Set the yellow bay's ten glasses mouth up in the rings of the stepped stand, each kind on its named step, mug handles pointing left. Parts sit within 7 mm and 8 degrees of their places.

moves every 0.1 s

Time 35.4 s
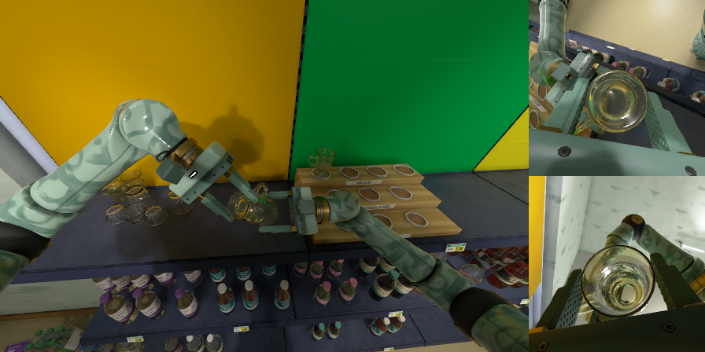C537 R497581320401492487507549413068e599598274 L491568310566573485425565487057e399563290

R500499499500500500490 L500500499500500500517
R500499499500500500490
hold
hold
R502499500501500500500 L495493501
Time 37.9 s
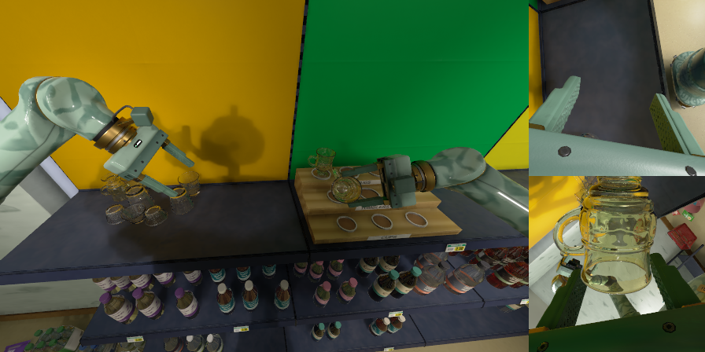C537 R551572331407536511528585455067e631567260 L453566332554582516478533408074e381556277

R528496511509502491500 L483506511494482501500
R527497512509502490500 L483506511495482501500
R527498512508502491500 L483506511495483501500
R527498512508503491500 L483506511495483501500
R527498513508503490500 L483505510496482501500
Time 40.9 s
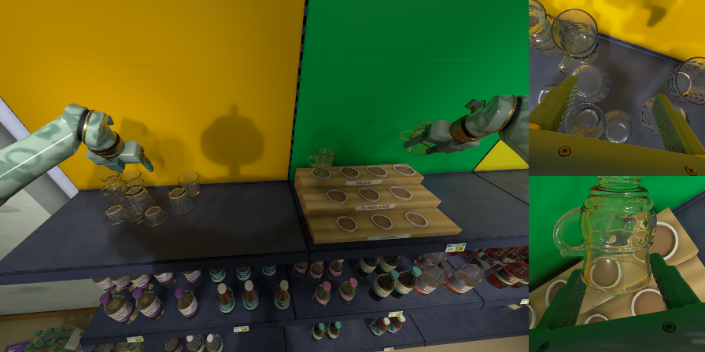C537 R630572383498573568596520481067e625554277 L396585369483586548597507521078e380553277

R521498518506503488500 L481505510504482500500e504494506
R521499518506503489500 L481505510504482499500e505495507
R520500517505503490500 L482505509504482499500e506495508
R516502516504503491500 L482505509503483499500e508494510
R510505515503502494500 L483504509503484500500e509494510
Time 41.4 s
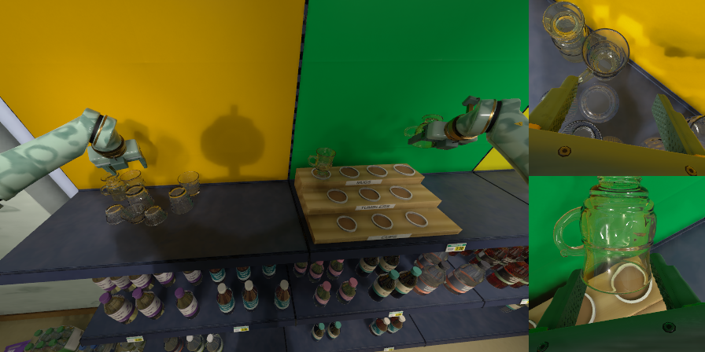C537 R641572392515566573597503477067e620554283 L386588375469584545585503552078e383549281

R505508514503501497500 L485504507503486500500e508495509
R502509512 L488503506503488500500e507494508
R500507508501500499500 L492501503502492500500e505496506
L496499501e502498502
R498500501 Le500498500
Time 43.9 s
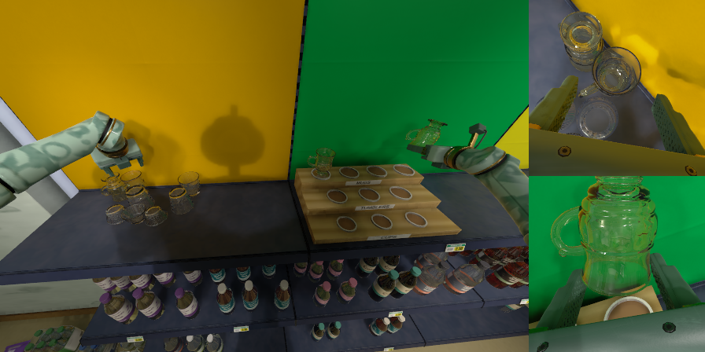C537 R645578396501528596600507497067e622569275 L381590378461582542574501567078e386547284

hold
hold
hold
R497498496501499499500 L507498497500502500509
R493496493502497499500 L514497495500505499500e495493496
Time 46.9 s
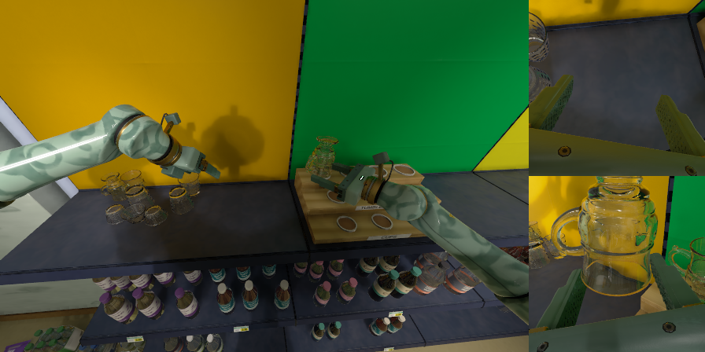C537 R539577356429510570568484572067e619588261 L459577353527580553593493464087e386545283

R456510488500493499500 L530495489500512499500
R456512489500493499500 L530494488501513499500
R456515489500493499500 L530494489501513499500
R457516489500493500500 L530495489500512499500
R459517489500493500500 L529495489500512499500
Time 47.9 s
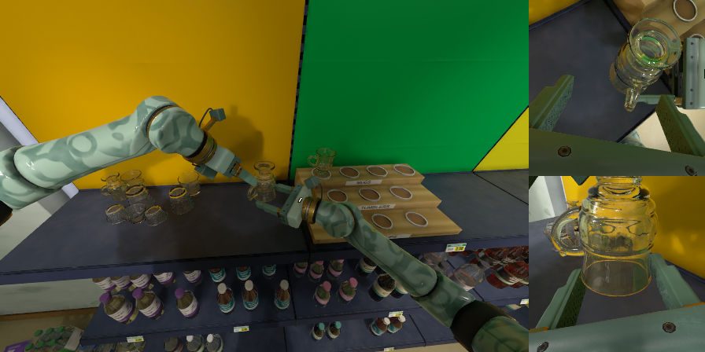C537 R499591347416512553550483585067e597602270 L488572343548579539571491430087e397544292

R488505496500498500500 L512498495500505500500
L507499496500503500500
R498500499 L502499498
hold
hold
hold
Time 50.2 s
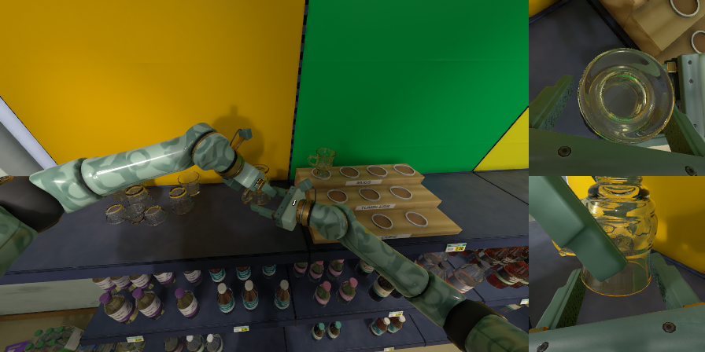C537 R496593346415513551549483585067e595603271 L500586348550579537566493425087e407550297

hold
L499500499500500500460
L499500500500500500460
L500499500500500500460
L500499499500500500490
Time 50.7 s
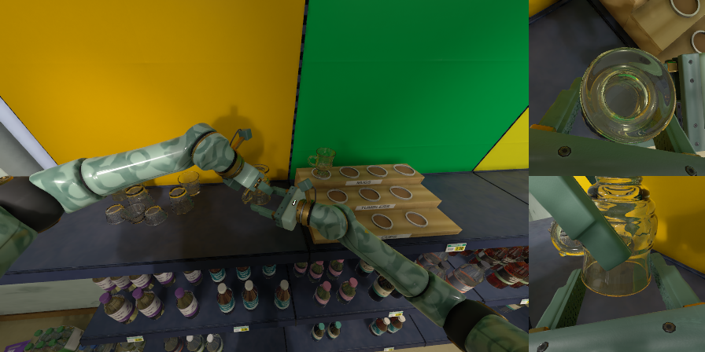C537 R496593346415513551549483585067e595603271 L500586348550579537566493425062e407551297

R500500499500500500524 L500499499500500500490
L500500499500500500490
hold
hold
R502499499
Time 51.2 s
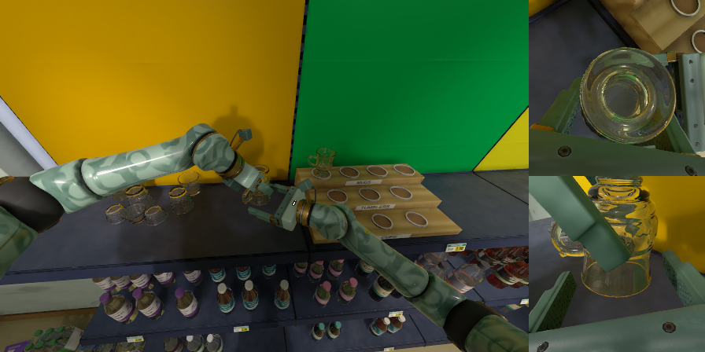C537 R496593346415513551549483586091e595603271 L500586348550579537566493425062e407551297

R508498495 L500498499499498499500
R515497490 L500498498496496497500
R522496485499500501500 L501498497494493495500
R526495483498500503500 L501498496492490493500
R520494486494501506500 L501497495491489492500
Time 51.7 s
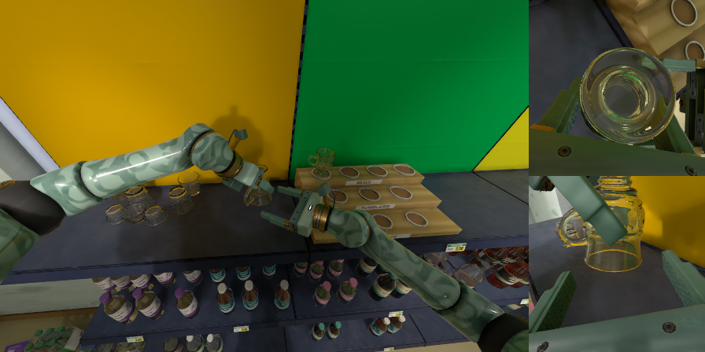C537 R506591340415512551550486586091e604600265 L500585347552578535574480435062e407552297

R510495491491501508500 L501497496490488491500
R504495495490501509500 L501498496490488491500
R503495496490501510500 L500497496490488491500
R503495495490501510500 L501497496490488492500
R504494495490502510500 L501497495490488492500
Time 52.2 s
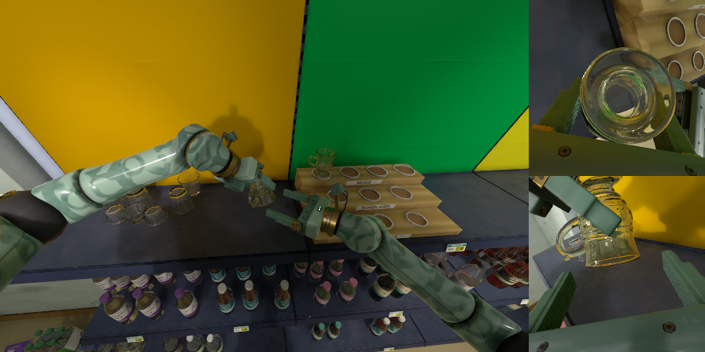C537 R509588337414506551552511585091e606602259 L501584345556576532581457459062e406557296

R504495495490502510500 L502497495490488491500
R503495496490501510500 L501497496490488491500
R503495496490501510500 L500497496490488491500
R503495496490501510500 L500498496490488491500
R504495496490502510500 L501497496490488491500
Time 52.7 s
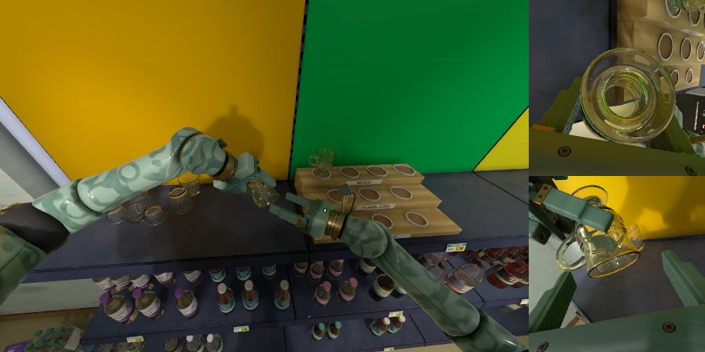C537 R511586335415500553549537579091e604605254 L501583343562572532578439487062e405562294

R504495495490502509500 L502497496489488491500
R504495495490501509500 L501497496489488492500
R504495496490501510500 L501497496490488492500
R504496496489501510500 L501497496490488491500
R504495496490501510500 L501497496490488491500
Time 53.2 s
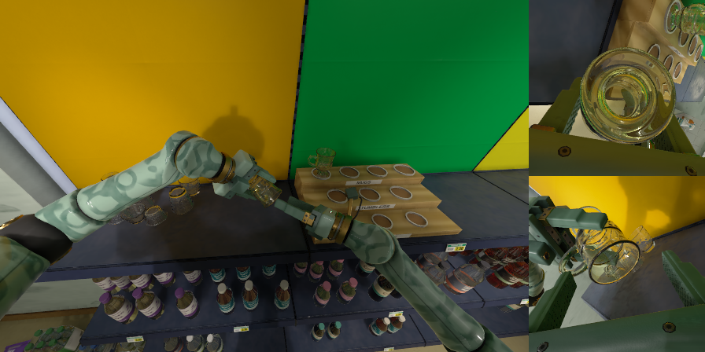C537 R513584333417496555542560568091e601608249 L502582341566568532567428518062e405567293

R503495495490502510500 L501498496490488491500
R504495495490502510500 L501497496490488491500
R504495496490501509500 L501497496490488492500
R504495496490501509500e495504491 L501497497490488492500
R504495496490502510500e493504490 L501498497490488491500
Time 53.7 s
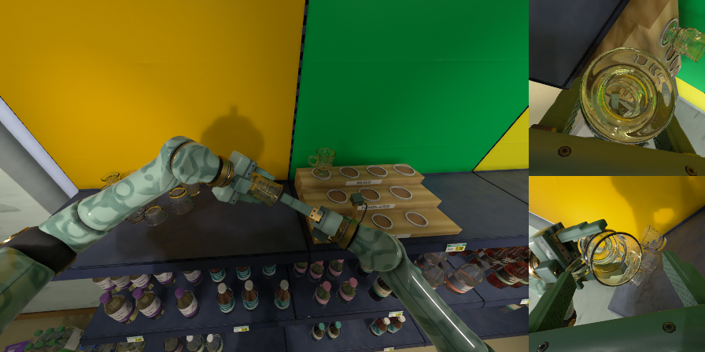C537 R515581331419492559532578554091e598612243 L503581339568564535548425545062e405572291

R504496496490502510500e491506489 L501497497490488491500
R504495496490501510500e489506489 L500497496490488491500
R504495496490501510500e488506489 L500497496490488491500
R504495496490501510500 L501497496490488492500
R504496496490501509500 L501498496490489492500
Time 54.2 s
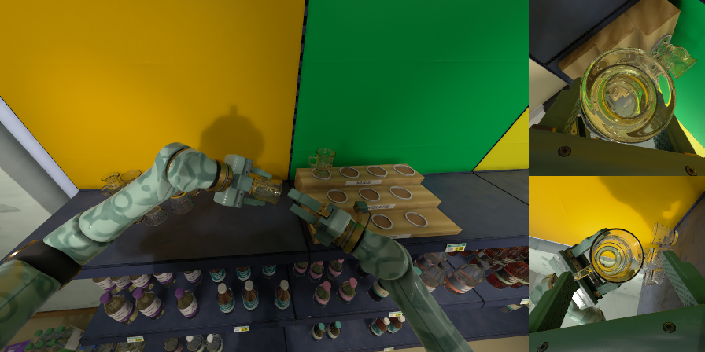C537 R518579329423489562517591537091e592615237 L503580338570560539523430567062e406578288

R504496496490501509500 L501498497490488491500
R504496496490502510500 L501497497490488491500
R503496496491502509500 L500497496490489492500
R503496496492501508500 L500498497491489492500
R503497497493501507500 L500498498492491493500
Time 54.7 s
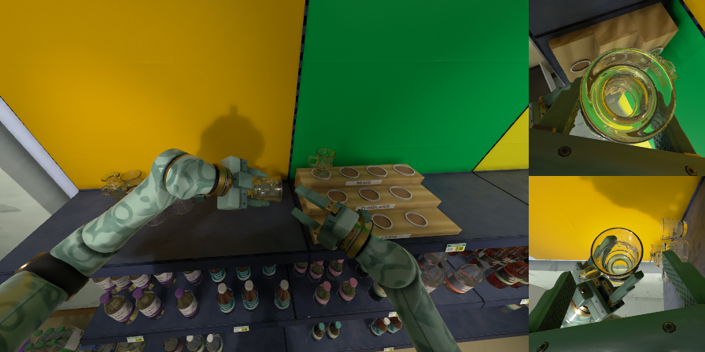C537 R519577327426488566503597522091e586618232 L503579337570557543499441581062e408583286

R503497498494501505500 L501498498494493495500
R501498499496500503500 L501499498496496497500
R500499499 L500499499
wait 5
L500499499
hold
hold
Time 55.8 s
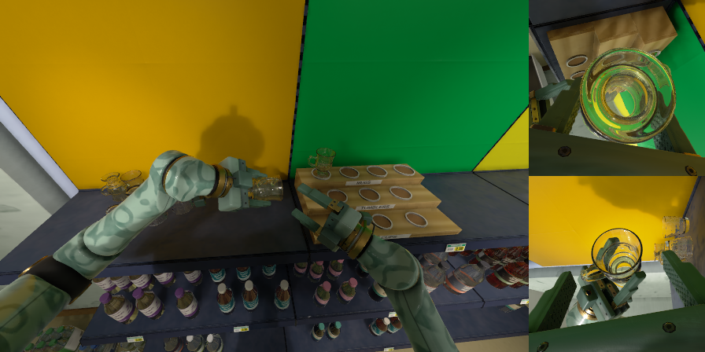C537 R520576327427488567498599516091e583618231 L503578336570556544490446584062e409585285

R489498509
R479496518501501500500
R476496522
R478497520
R482496516
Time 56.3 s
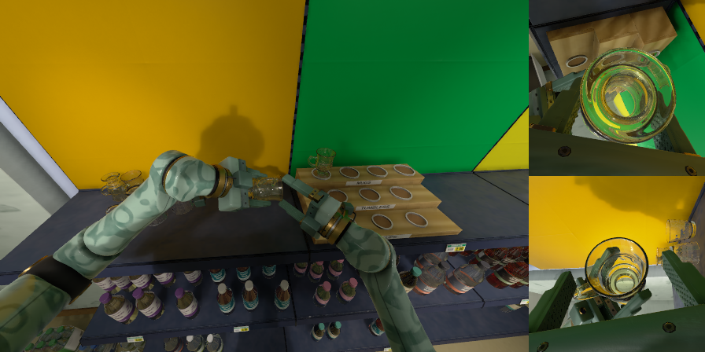C537 R512575334427487567499599517091e574620240 L503578336570556544490446584062e409585285

R487497511
R494498505
R498499501
hold
R500500499500500500460
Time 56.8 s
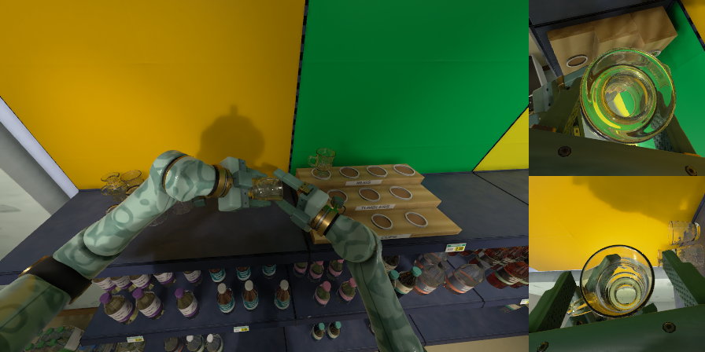C537 R507574338427487567499599517091e570620245 L503578336570556544490446584062e409585285

R500500500500500500460
R500500500500500500460
R500500499500500500490
R500499499500500500490 L501499499500500500518
R500499499500500500490
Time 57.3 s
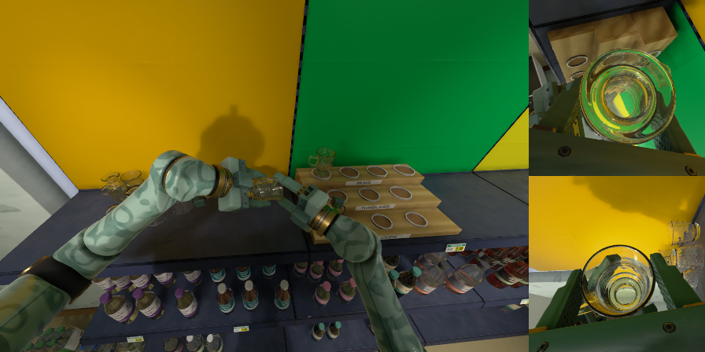C537 R507574338427487567499599517068e570620245 L503578336570556544491446584064e409585285

hold
hold
R501499500500500500500 L498498499
R507499503500500498500 L489491493
R515499507499500496500 L477483487500500501500
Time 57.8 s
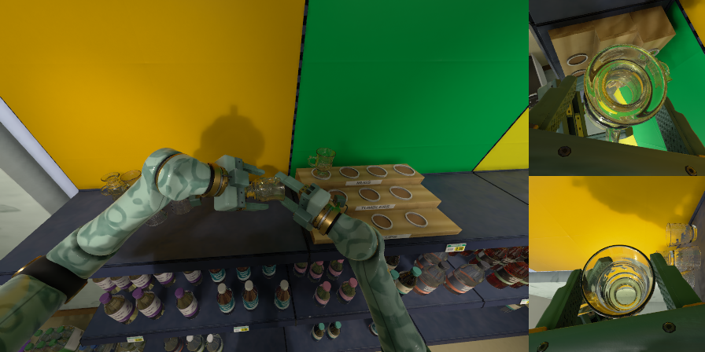C537 R509575339427489567501599517068e571620245 L500576334570556544490446584080e407584285

R525499511499501493500 L465482487500501504500
R534499515499501490500 L457485492500502508500
R542499518499501487500 L453495503500503513500
R547499521499501486500e549477521 L453504513501504517500
R549499523499501485500e548473519 L452509519501504518500
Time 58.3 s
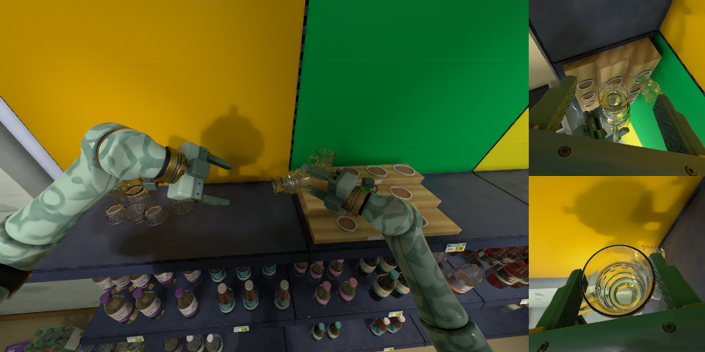C537 R530575348427507568523596515068e591613255 L477573335559569542506445583080e392573281

R549499522499501485500 L453510520500504518500
R549499521499501485500 L452509520500504519500
R549499521499502485500 L452509519500504519500
R550499521499503485500 L452509519500504519500
R551499521499503484500 L452509520501504519497
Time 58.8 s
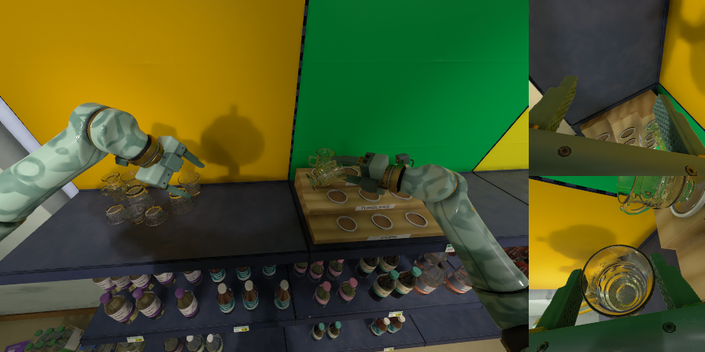C537 R557575360435529570550586511068e611597262 L451578347536585538531451581080e384560279

R551498521499503484500 L452508520501504518500
R551498521498504483500 L452508520501504518500
R550498520498505483500 L452507519501504519500
R551498520499506483500 L452507520501504519500
R550498519499506483500 L452507520500504519500
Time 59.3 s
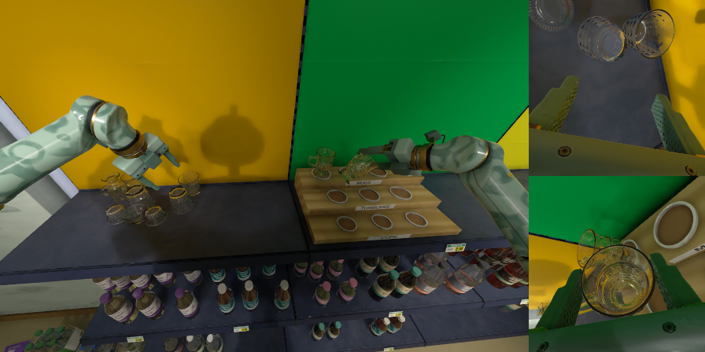C537 R584574371453549573575566504068e622579266 L425583358508592538552464577077e382551279

R550497519499506483500e506479510 L452507520501504519500
R549497518499506483500 L453507520501504519500
R548497518499506483500 L452507520501504519500
R547497517499507483500 L452505521501504519500
R547497517500507483500 L453505520501504518500
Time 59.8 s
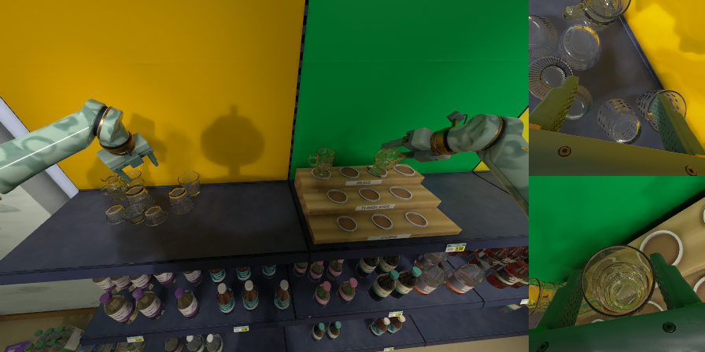C537 R608573380477561576591541495068e624568272 L402586368483591538566482573077e383547281

R547496517500507483500 L456505519501504518500
R547496517499507483500 L459505518501504517500e505494505
R546496517499507484500 L466504516502504514500
R545496517500507484500 L474502512502503511500
R540498517500506485500 L486501507
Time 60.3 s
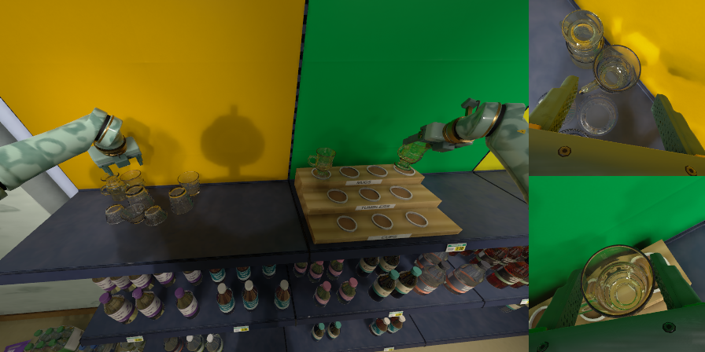C537 R636571390508565576598509481068e621560280 L381588377461582542574501567077e386545283

R532503518500505487500 L496500502
R517509518500503492500
R504512516
R498508510e492497508
hold
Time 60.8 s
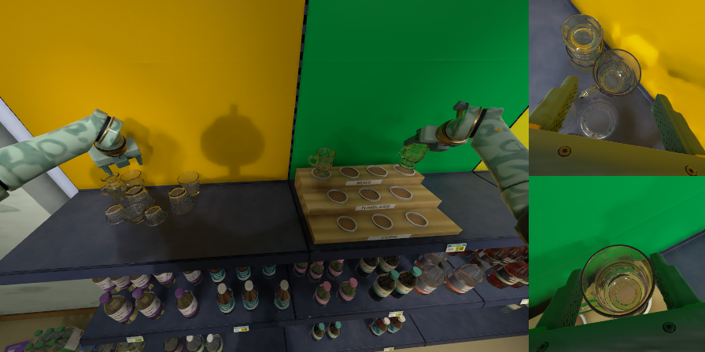C537 R643576398517564575597500478068e615557288 L381589378461582542574501567077e386545283

hold
hold
hold
hold
hold
R499499500
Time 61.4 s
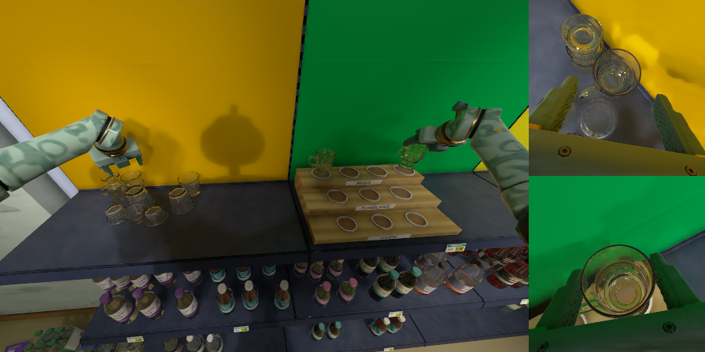C537 R643576398517564575597500478068e615557288 L381589378461582542574501567077e386545283

hold
hold
hold
R500504499500500499500 L495510504500499501500
R500509499499499499500 L491520509
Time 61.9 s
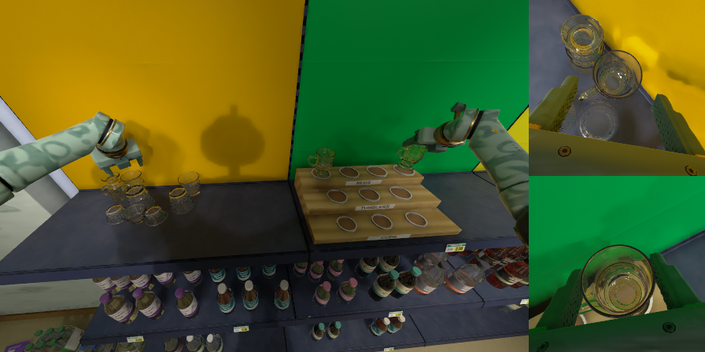C537 R643577398517564575598499478068e615557289 L380591379460581542573501568077e387546284

R500510500499499499500 L489525512499499500500
R500508500 L488524513500499500500
R500507499 L490521511500499500500
R500505499 L492515507
L494511505
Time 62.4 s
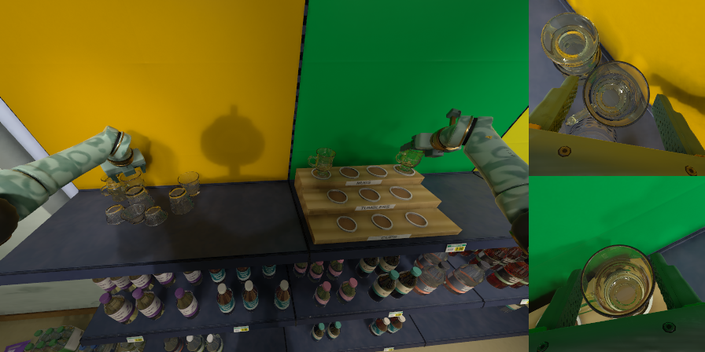C537 R643582398517564574598499479068e614559289 L374602385460582541573502569077e394552290

L495509505
L496506503
hold
hold
R500499498500500500515 L500499498501500500460
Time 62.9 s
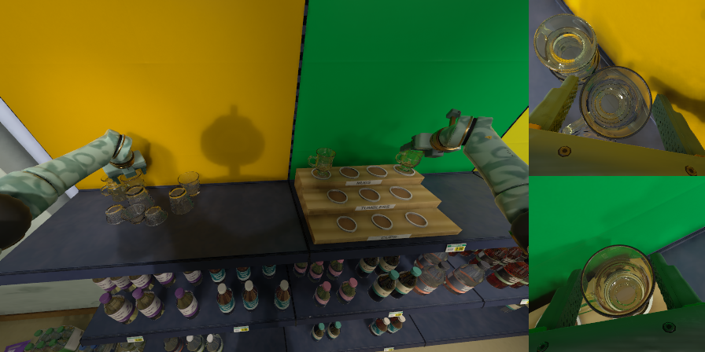C537 R643582398517564574598499479068e614559289 L373605386459582541573502569077e397553291

L500499499501500500460
L500499499500500500460
L500499500500500500490
R500498499 L500498500500500500490
R498489492 L500490499500500500490
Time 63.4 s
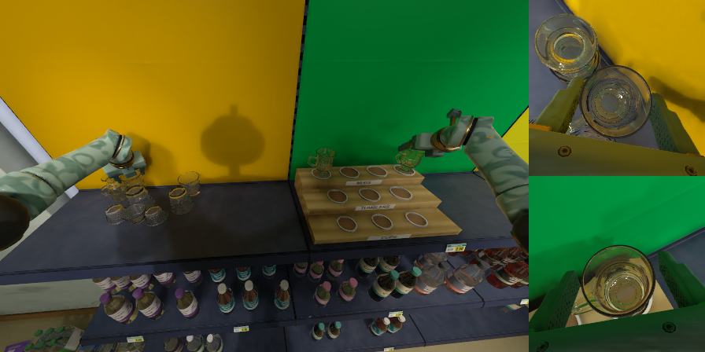C537 R643581398517565574598499479083e614559288 L373604386459582541573501569067e396553291

R496478484 L500479499
R491469475500499500500 L500466498
R483465470499497500500 L502455498
R469474471498492499500 L507450496500501499500
R456485474497487499500 L513451494500503497500
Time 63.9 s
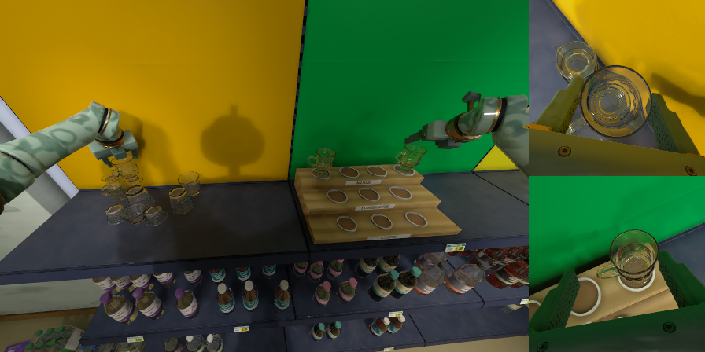C537 R632567385513565575599497486083e624557278 L375584385461582541573501568067e394544291

R448494477496485500500 L527462489501507494500
R445498479496484500500 L541474483502511492500
R444500479496483499500 L550485479501513490500
R444501479495483499500 L553492477501513489500
R445501479495484499500 L554497477501513488500
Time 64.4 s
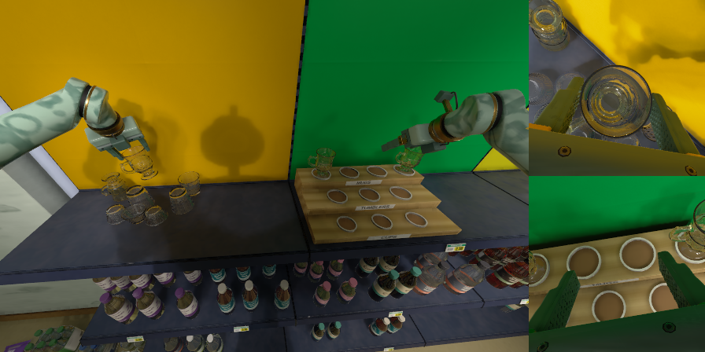C537 R603566374493571570599495515083e628556272 L399573376484586549584486552067e385540282

R444500480496484500504 L554500477501514488500
R444500479496483500500 L554502477501514489500
R444500479496483499500 L555502476501514489500
R445500479496483499500 L555501476501514488500
R445500479496484500500 L555501476501514488500
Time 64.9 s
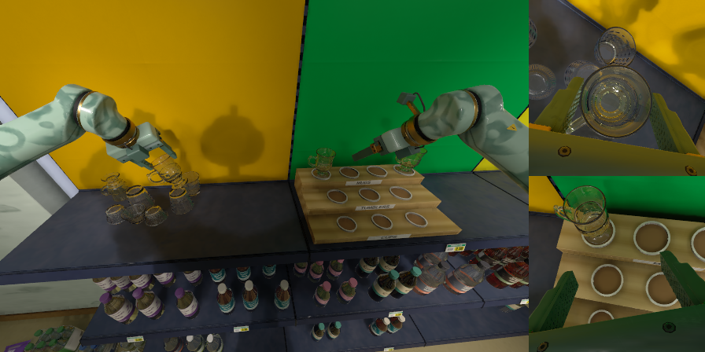C537 R577567364477575561591495541087e626556276 L424574364511585551590469532067e380544277

R445501478496484500500 L554501476501514488500e497509496
R445500478496483499500 L555501476501514488500
R446500478496483499500 L555501476501514488500
R446499478496484499500 L555500476502513488500
R447500478496484499500 L554500475502514489500
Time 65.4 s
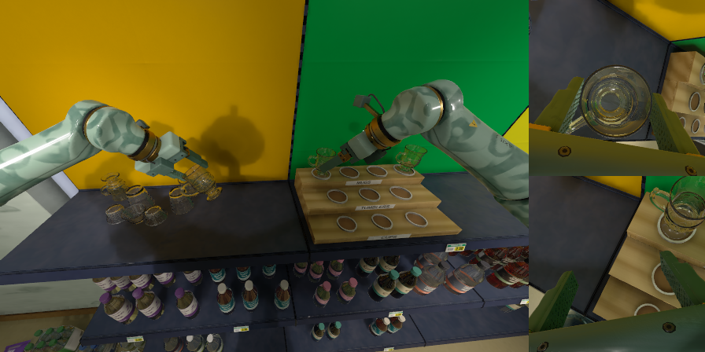C537 R545567352461580545573498568087e618556286 L456574350543578546585448507067e380550277

R447500478496484499500 L554500474501514489500
R447500478496484500500e472503524 L553500475501513488500
R447500478496484500500e469503524 L549500477501512489500
R447500478496484499500e466500524 L542499480501511491500
R448499478496484499500 L533499484501509492500
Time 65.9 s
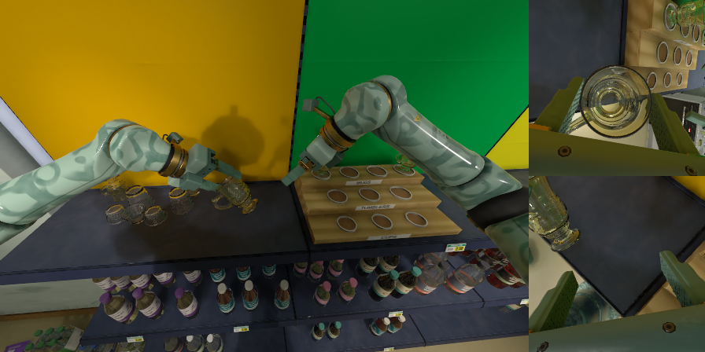C537 R520567341453584528553502585087e602556299 L479574339564568536576435489067e386558281

R449500478496485500500 L518499490
R452499479497486500500 L506500496500502498500
R459499482497488500500 L501499499
R469499486498490500500
R483500492499494500500
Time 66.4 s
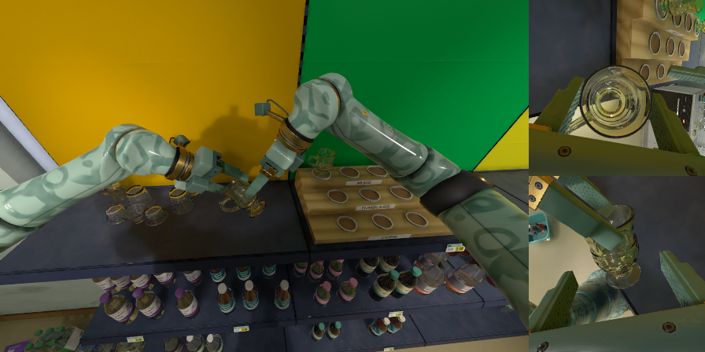C537 R497567332449585511531507595087e586555307 L484575336568565533572432485067e388560282

hold
hold
hold
hold
hold
